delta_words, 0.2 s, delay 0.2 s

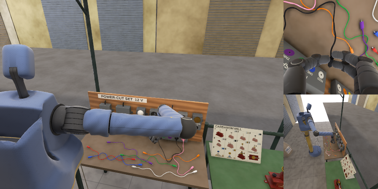R 122 1077 1189, -7 99 12, -86 0 -52, 4, tips 0 -14 158, 15 12 159, -15 14 160. Base. Camera 1197, -1 46 89, 100 1 0

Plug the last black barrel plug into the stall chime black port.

R right 101 up 46 near 13 cw 10 close 4t500507496i500496498m500493497 B500500500
